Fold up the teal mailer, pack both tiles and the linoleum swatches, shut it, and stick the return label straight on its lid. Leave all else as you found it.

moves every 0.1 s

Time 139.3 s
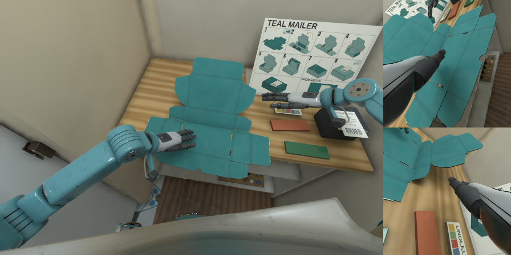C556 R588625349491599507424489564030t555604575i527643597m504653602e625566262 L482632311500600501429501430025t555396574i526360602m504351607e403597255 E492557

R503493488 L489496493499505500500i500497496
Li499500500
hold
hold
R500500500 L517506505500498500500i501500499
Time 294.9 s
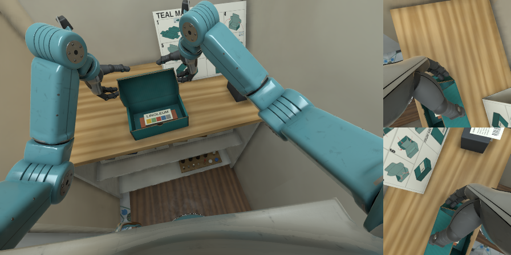C556 R479588369421555528561577520079t515500624i521593625m505595625e551574308 L441588355545555570561423522079t515499624i521407625m505405625e418589276 E492557

R502508481513501504500 L509508484513499504500m499503500
R506509479515499506500m499497500 L508510480516501505500
R506509480514497505500m499497500 L508510480515503505500
R505511482510493503500m499497500 L508511482510507504500m499503500
R504513483506489501500m499497500 L507513484505511503500
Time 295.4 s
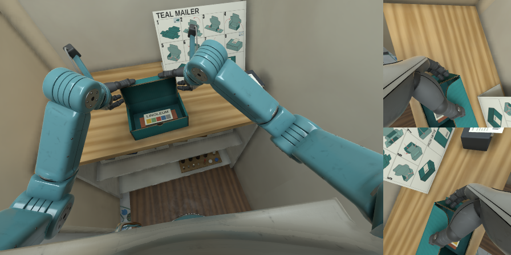C556 R481592359417542536555574540079t515500624i521593625m504594625e563586299 L445592346544542580568426502078t515499624i521407625m504405625e416600260 E492557

R504514485504487499500 L506514486502513503500
R503515486504487498500 L506515486501513504500m499503501
R503516486506489497500 L506516487503511506500t499501500
R504517487509491497500 L506517488506509508500
R504517488511491496500m500498501 L505517488507509510500m500502500e486501477
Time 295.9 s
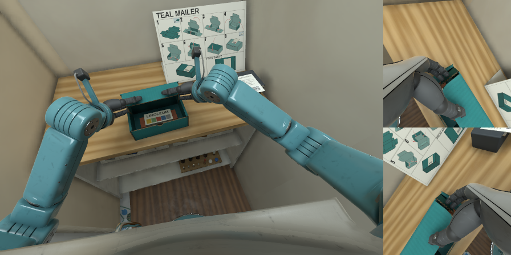C556 R483600351413543523548566558078t515500624i521593625m503592625e573590293 L448600339555543572573434483078t516500624i521407625m504408626e410603248 E492557

R503518489512492494500 L504518489506508512500m500501500e485499480
R503518490513492492500t499501500m501499500 L503518490505508514500
R502517491512493492500m501500500 L503516492505507513500i499500500
R501510495507496495500 L502510495503504508500t499499500
Rm500501500 Lm500500499
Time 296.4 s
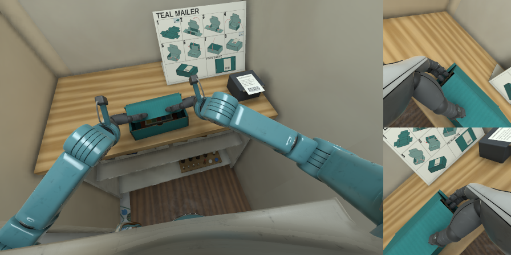C556 R485608346415548521546547575078t516500624i521594625m504592626e578593289 L450608334554548569582453468079t515500624i521406625m504408626e404602240 E492557

Lt500499500i500501500
Ri500498500
Lm501499500
Rm500501500 Li500502500
Ri501498501
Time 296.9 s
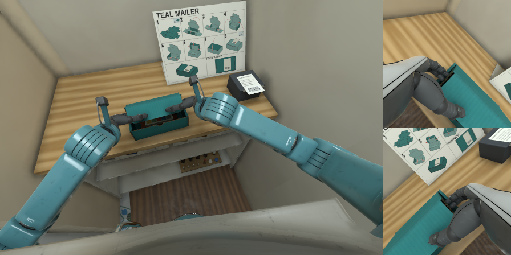C556 R485608346415548521546547575079t515500624i521594625m504593626e578593289 L450608334554548569582453468079t515500624i521406625m504407625e404602240 E492557

Le512507495
Le524513490
Rt498501500i500497500 Le530514488
Lt500498500i500502501e529512489
hold
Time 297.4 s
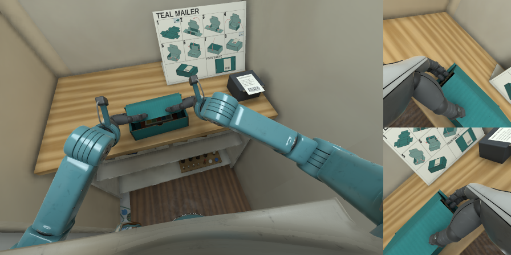C556 R485608346415548522546547575079t515500624i521594625m504593626e578593289 L450608334554548569582453468079t515500624i521406625m505407625e415607236 E492557

Li500503501e509503497
hold
Rt499501501 L501501501
hold
hold
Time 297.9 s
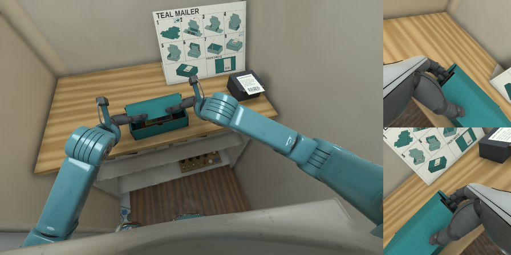C556 R485608346415548521546547575078t515500625i521594625m504593626e578593289 L450609334554548569583453469078t515499624i521407626m505407625e417608235 E492557

Rt500499500i500497501 Lt500500501
R500500499500502499500t500499500i500498500 L491496502502504499500t500502501i499500500m500498500
R501500497500506498500t500500499i500500499 L475487505505511496500t500502500i500499500
R501500496499510496500t499500500i500501500m500501500 L468480512505516494500t500502500
R501500495498511496500t499500500 L472477519503518494500
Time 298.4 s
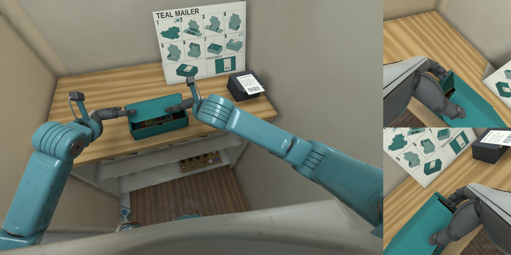C556 R486608346419551529555546570081t515499625i521595625m504595626e576594288 L441603337567541562573451453081t515502625i521406626m504405625e406604234 E492557

R501500496499509497500 L485479528501518494500i500499500
L499481535497517495500
L512488539494517495500
Rt499501500 L523499539492517496500
L530510537490516496500
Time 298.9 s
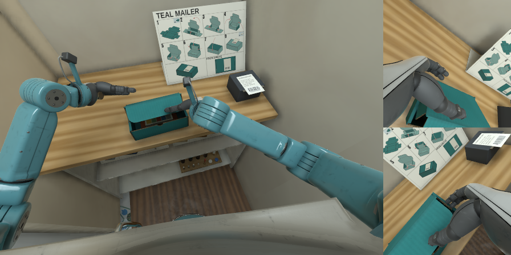C556 R486608345422553534559546566081t515499625i521595625m504595626e572595288 L446597355586538534551440438082t515502625i521405626m504405625e399594255 E492557

L534516536489515496500
L535519534490515497500
L535522531490514497500
L530524522492511498500
Rt498502501 L521526508495506500500
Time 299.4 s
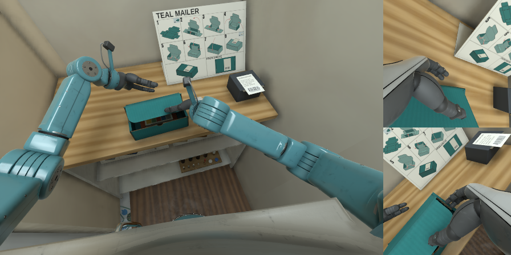C556 R486608345422553533559546566081t515499625i521595625m504595626e572595288 L462608369593535506532427439082t515502625i521405626m504405625e413585278 E492557

R500500500 L512525497500503502500
L507522492505503504500
R500500500500500499500 L505515493506502504500
Rt498502500 L502507497504501503500
hold
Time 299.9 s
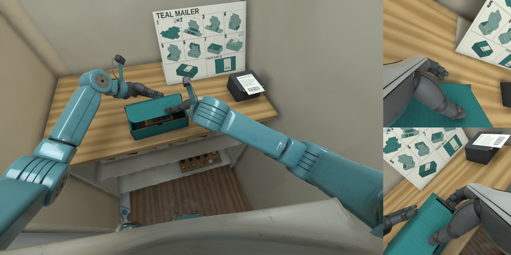C556 R486608345422554533560545566080t515500626i521595625m504595626e572595288 L465615366592540505533433434083t516502625i521405626m504405625e415588276 E492557

Rt498502499 L500501500
Lt499499499
R500501501500500499500
R499505504502498495500t499502500 L501501499502500501500
R498509508504496489500 L502501498505500502500
R496509512505494486500 L501501498
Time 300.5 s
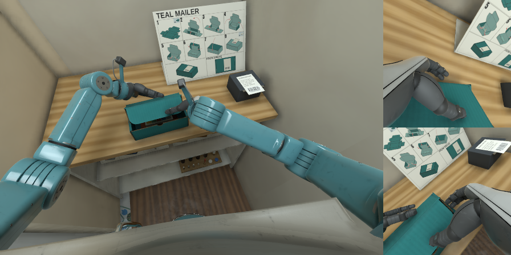C556 R486611347427560532561537570081t513499624i521595625m504595626e571594290 L465616366591541507534436431082t516501624i521405626m504405625e415589274 E492557

R495507515505494484500
R495505516506494483500t501503501e487488517
R495506513507495483500e486489515 L500501500501501500500t498500500
R495507507508497484500t502505501e487493509 L501503498506503503500
R497507501510498484500t502506501e488497505 L501504496510504507500t498500501
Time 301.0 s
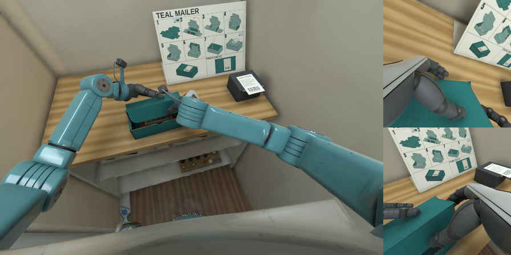C556 R484614352444575535561509579082t513497624i521595625m504595626e565589296 L465616365590544507534441427081t517501624i521405626m505405625e415590273 E492557

R498507496511500484500t502506501e487499502 L502506494512506509500
R499506495510501485500t503506501 L502506495512506508500t496501500
R500504497506502490500t503506501 L501506496510507507500
R501500498t503507501 L500506497508507507500t493503499
R508496493t504507501 L500505498505505505500t491503499
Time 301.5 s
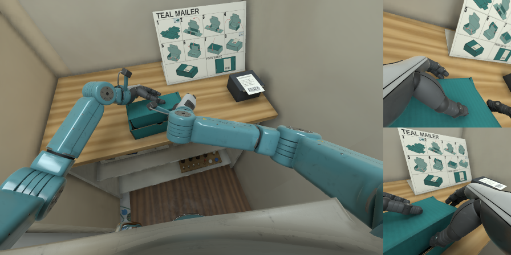C556 R485617350458580544561489578081t512499625i521595625m504595626e560589297 L466618364584553506532459415081t521501625i521405626m505405625e413592270 E492557

R515493486 Lt489503499
R518491482t505506501 Lt489502499
R517492482t501499500i500501500m500501500 L500502499t491501499
R511495489t499495499 Lt491501499
Rt498494499 Lt491501499
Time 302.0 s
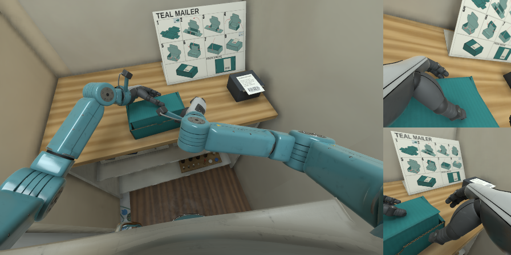C556 R492613343458579544562489578079t516502625i521595625m504595626e568591294 L466619364584554506532460414083t515503624i521405626m505405625e412592270 E492557

R500500499 Lt492500499
hold
Lt494499500
R503498501501497497500 L499503500502501502500t494502500i500497500m500497501
R508494503504493493500t500499500e514490507 L499504501505503504500t495502500
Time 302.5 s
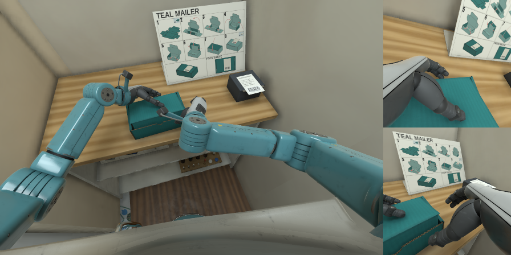C556 R493613343459580544559487579082t515499625i521595625m504595626e569590294 L466619364583555506532462413087t513505624i521403626m505403626e413592270 E492557

R513492505506490490500e520486509 L499505502508504506500m500498500
R515491505507489489500 L499506502509505506500t497500500
R515491504507488489500 L498507501508505507500t497498500
R514491504507488489500 L498508499508505508500
R514491505507489489500 L499508499508505508500t497496500
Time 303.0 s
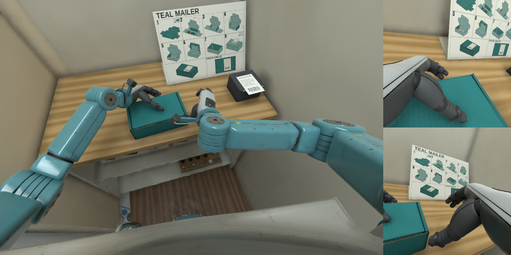C556 R501608346466582547537466586083t515498625i521595625m504595626e580583298 L465622364577564508527478406090t514507624i521402626m505402625e412593269 E492557

R515491505507489488500 L499508499507505507500t497496500e495499498
R512493503505491491500 L497500499504504505500t497496500
L495489499499502502500t496495500
R501500501500499499500 L493479500496501500500
L492473501495500499500t500499500
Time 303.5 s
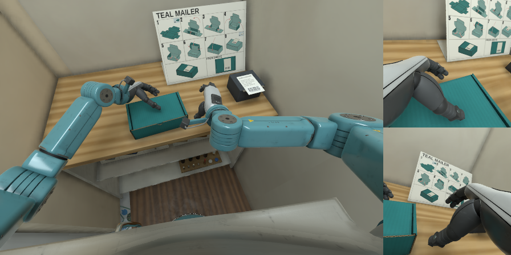C556 R505606347470582548524458587083t515498625i521595625m504595626e587579298 L463617364574567505524480405085t512502624i521402626m505402625e409590269 E492557

L484474499494501500500t502501500
L470477496492503504500t503502500
L458480494491505507500
L453481493492506509500
L452482493492506509500
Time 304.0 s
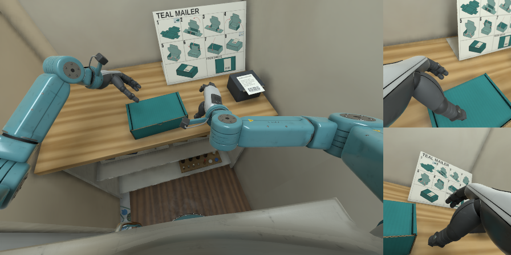C556 R505606347470582548525458587083t515498625i521595625m504595626e587579298 L444606361566574490521469407087t515504624i521402626m505402625e400581273 E492557

L452483492492505509500
L452484492492505510500
L452484492492506510500
L452483493492506510500
L452483493492506509500
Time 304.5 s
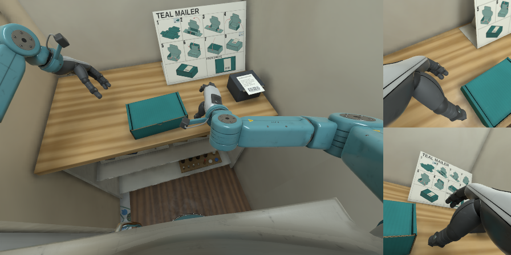C556 R505606347470582548525458587083t515498625i521595625m504595626e587579298 L418598356551582473518459410087t515504624i521402626m505402625e392568276 E492557

L463487494493504507500
L482494496496502504500
L496499499
hold
hold
B500501499
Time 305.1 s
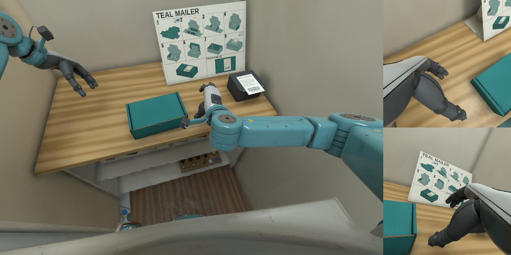C556 R505606347470582548525458587083t515498625i521595625m504595626e587579298 L411596354546582468517456412087t515504624i521402626m505402625e390563278 E492557

B498508489
B496521472
B494534455
B492541446
B492541446
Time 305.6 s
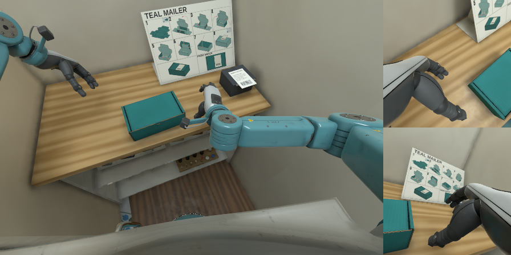C556 R505606347470582548525458587083t515498625i521595625m504595626e587579298 L411596354546582468517456412087t515504624i521402626m505402625e391563278 E492557

B494533456
B496520472
hold
hold
hold
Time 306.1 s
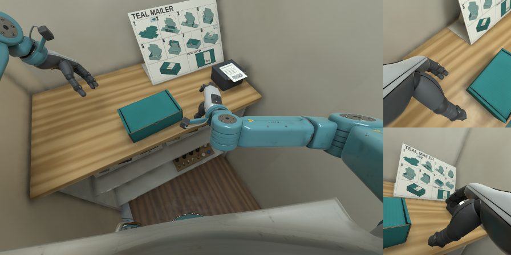C556 R505606347470582548525458587083t515498625i521595625m504595626e587579298 L411596354546583468517456412087t515504624i521402626m505402625e390563278 E492557

hold
hold
hold
hold
R512503508506498495500t500503500i500496500m500496500
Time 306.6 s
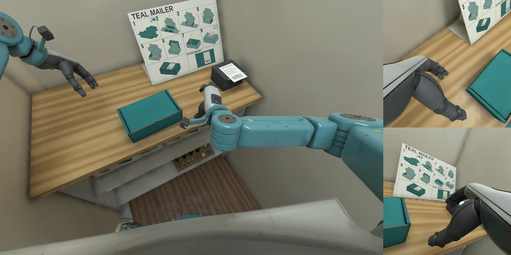C556 R505606347470582548525458587083t515498625i521595625m504595626e587579298 L411596354546583468517456412087t515504624i521402626m505402625e390563278 E492557

R524506516512496491500t500509500i500490500m500490500
R532507520514495489500t500511500i500488500m500488500
R532507520514495489500t500510500i500488500m500488500e525489491
R531508519515495489500t500510500i500488500m500488500e522489492
R530508519515495489500t500510500i500488500m500488500
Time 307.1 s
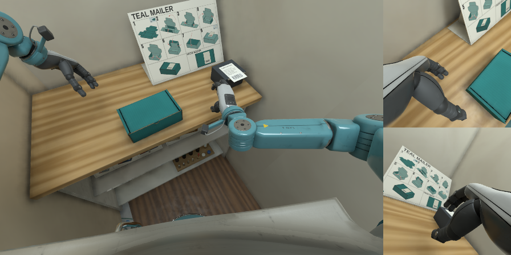C556 R520609357480573565508435576054t515511625i521579626m504580626e598574294 L411596354546583468517456412087t515504624i521402626m505402625e390563278 E492557

R531508520514495489500t500509500i500490500m500489500
R531508520514495489500t500510500m500494500
R531508520515495488500t500501499m500498499
R531508520514495489500t501510498i499492498m500495498e509495495
R532509523513496490500t500503500i500499500m500499500e505495498
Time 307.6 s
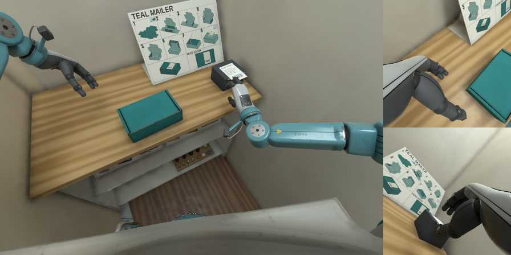C556 R537612368487558581486418556032t516522624i521568625m504569625e606571290 L411595354546583468517456412087t515504624i521402626m505402625e390563278 E492557

R532510526513496491500t500506499i500496499m500498500e501498500
R528511526509497493500t499499501i500503501m500502501
R523511526505498496500
R519510527
R516510525
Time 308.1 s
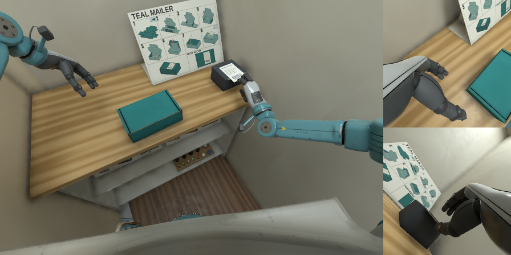C556 R550618382488547588475413543029t515524625i521568625m504569625e604572291 L411596354546583468517456412087t515504624i521402626m505402625e390563278 E492557

R510506516
hold
hold
hold
R498500509t500503500i500498500m500499500
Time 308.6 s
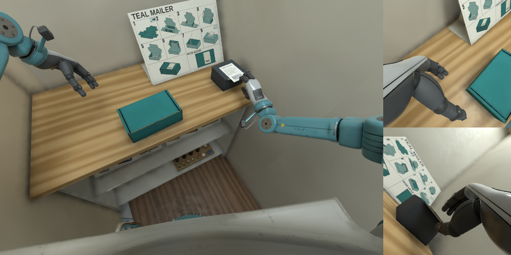C556 R553619386488547587475413543029t515524625i521568626m504569625e602572292 L411596354546583468517456412087t515504624i521402626m505402625e390563278 E492557

R496500518t501509498i500495499m500497499
R494500523t500503500i500498500m500499500
R495500521t500507498i500495499m500497499
R497499513t499498500i500501500m500499500
hold
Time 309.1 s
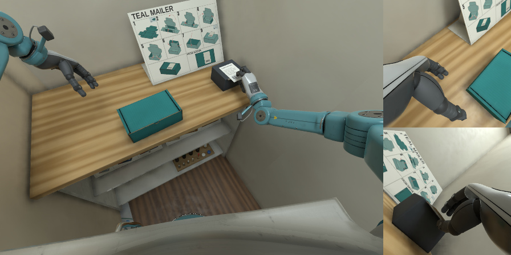C556 R551619396488547587475413543018t515531623i521563625m504566625e595574297 L411596354546583468517456412087t515504624i521402626m505402625e390563278 E492557

Rt500496501
Rt500498501
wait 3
R501501500
hold
hold
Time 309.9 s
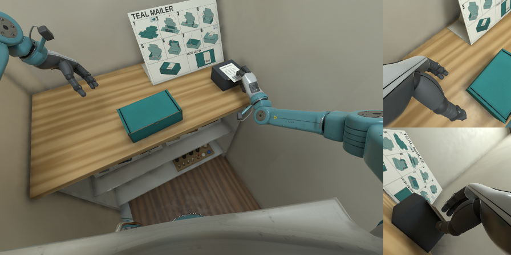C556 R551619396488547587475413543023t515528624i521566625m504566625e595574297 L411596354546583468517456412087t515504624i521402626m505402625e390563278 E492557

hold
Rt500506500i500496500m500496500
hold
Ri500496500m500496500
Rt500505500i500496500m500496500
Rt500505500i500496500m500496500
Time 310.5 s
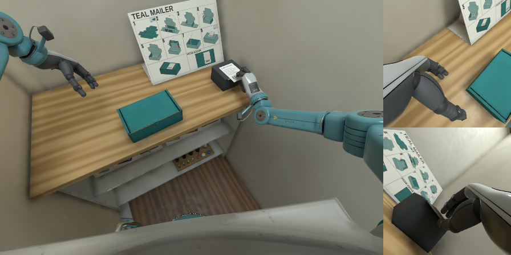C556 R551619396488547587475413543011t515535625i521560625m504560625e595574297 L411596354546583468517456412087t515504624i521402626m505402625e390563278 E492557

Rt500505500i500496500m500496500
Rt500505500i500496500m500496500
Rt500505500i500496500m500496500
Rt500505500i500495500m500496500
Rt500501500i501500500m500496500
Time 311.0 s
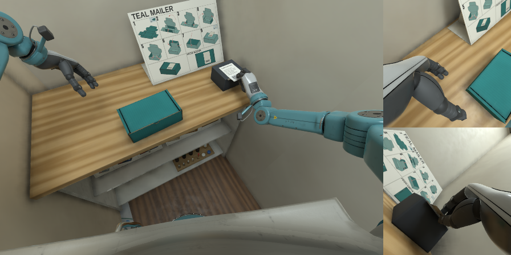C556 R551619396488547588475413543000t515540625i521556626m504555625e595574297 L411596354546583468517456412087t515504624i521402626m505402625e390563278 E492557

R500501501i500500499m500495500
Rt501507497i500495498m500500499
Rt501513496i499492498m500500499
Rt501516494i499490497m500498498
R501496499
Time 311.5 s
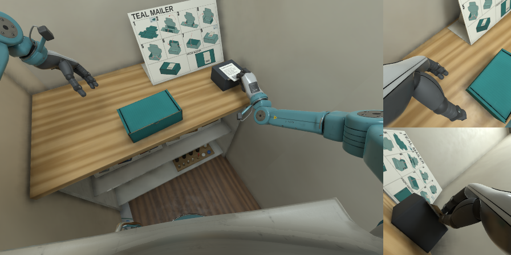C556 R551619396488547588475413543000t515542624i521556626m504554625e595574297 L411596354546583468517456412087t515504624i521402626m505402625e390563278 E492557

R502488497500500499500t501513495m500496498
R503482494t501511496e516486497
R503478492
R500471491
R494463490
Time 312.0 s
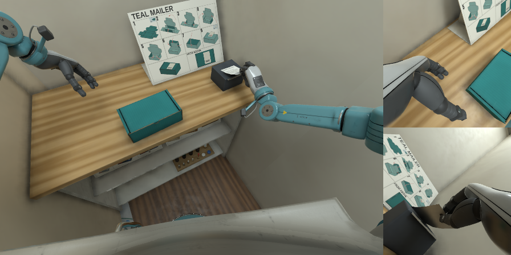C556 R551607392489547588475413543000t515544624i521554625m504554625e602568295 L411596354546583468517456412087t515504624i521402626m505402625e390563278 E492557

R484460486
R472468482e507489500
R462480481e496497506
R456493481e487505509
R453500481e480511510
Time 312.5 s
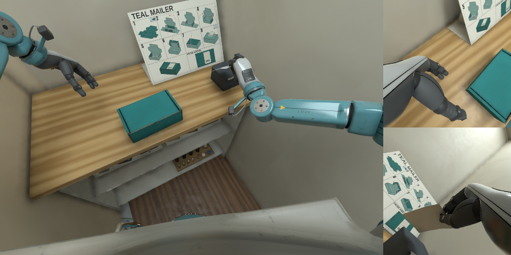C556 R534596383489547588475413543000t515544624i521554625m504554625e604564295 L411595354546583468517456412087t515504624i521402626m505402625e390563278 E492557

R452502480e477513511
R452501480e475514511
R453502481500499500500e473515510
R453502481e470515509
R453501481e468514509
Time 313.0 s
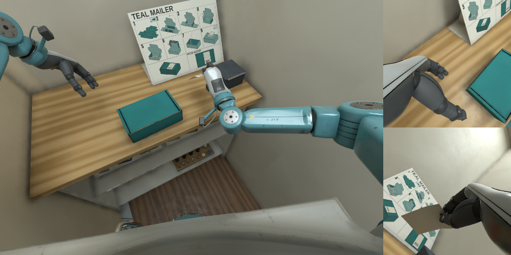C556 R509597372488547588474413543000t515544624i521554625m504554625e590572301 L411596354546583468517456412087t515504624i521402626m505402625e390563278 E492557

R453501480e465514508
R453502481e463514506
R453502481m500495497e462513504
R453501481500499500500e460512502
R453501480e459511500
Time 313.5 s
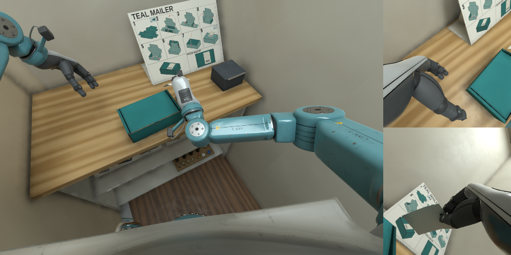C556 R484598362487547587474413543000t515544624i521554625m504554624e570579304 L411596354546583468517456412087t515504624i521402626m505402625e390563278 E492557

R454501480e458510498
R453502480e456509496
R453501481e455508494
R463501485e465505493
R482500492
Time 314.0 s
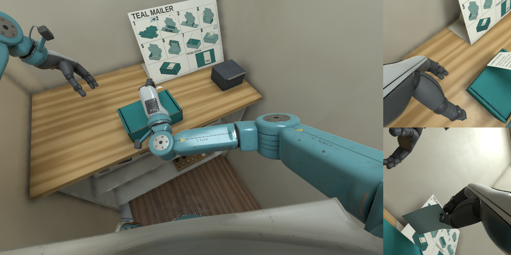C556 R462598353487547587474413543000t515544624i521554625m504554624e549583301 L411596354546583468517456412087t515504624i521402626m505402625e391563278 E492557

hold
R501500500
hold
R500501499500499500500
R502508494501497498500
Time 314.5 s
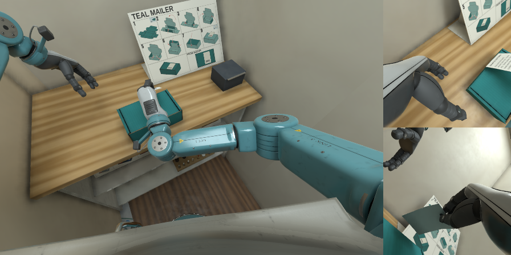C556 R462598353487547587473413542000t515544624i521554625m504554624e548583301 L411596354546583468517456412087t515504624i521402626m505402625e390563278 E492557

R504516489502495496500
R504518491502496496500
R502515496
R502514497
R502515494
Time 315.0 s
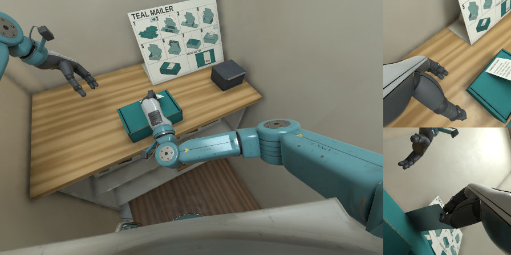C556 R464607349485545588468414539000t515544624i521554625m504554624e550586299 L411596354546583468517456412087t515504624i521402626m505402625e390563278 E492557

R504516493
R504516493e500505496
R504516493e499504496
R503515494
R503513495
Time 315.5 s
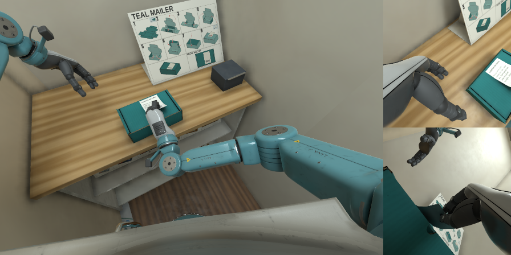C556 R466615346485545588468414539000t515544624i521554625m504554624e550589296 L411596354546583468517456412087t515504624i521402626m505402625e390563278 E492557

R502511496
R501507498
Rt501509497i500490496m501495498
hold
hold
